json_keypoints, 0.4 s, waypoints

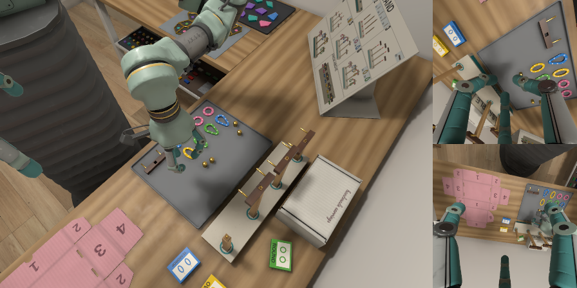R 452 22 436, 0 0 -100, 0 100 0, 142, tips 0 -82 147, 71 41 147, -71 41 147. L 450 250 161, 16 2 -99, -93 -34 -15, 32, tips 0 24 147, 20 -12 146, -21 -12 147. Base. Camera 742 191 690, -46 23 -86, 50 87 -3
{"right": {"points": [452.6, 22.7, 555.7, 452.4, -58.6, 435.8, 452.4, 103.5, 435.5], "thumb": [0.0, -81.8, 146.7], "index": [70.7, 40.8, 146.7], "middle": [-70.7, 40.8, 146.7]}, "left": {"points": [430.8, 247.6, 279.2, 425.6, 241.3, 156.7, 473.5, 259.1, 164.6], "thumb": [0.0, 24.1, 146.6], "index": [20.4, -11.8, 146.4], "middle": [-20.8, -11.8, 146.8]}, "base": [0.0, 0.0, 0.000]}

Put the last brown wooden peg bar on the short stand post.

{"right": {"points": [452.5, 22.7, 555.7, 452.4, -58.5, 435.8, 452.4, 103.6, 435.6]}, "left": {"points": [348.3, 189.4, 173.3, 323.6, 180.9, 53.3, 372.5, 197.9, 53.2], "thumb": [0.0, 23.8, 147.0], "index": [20.4, -12.1, 146.6], "middle": [-21.2, -11.9, 146.9]}, "base": [0.1, -0.1, 0.000]}
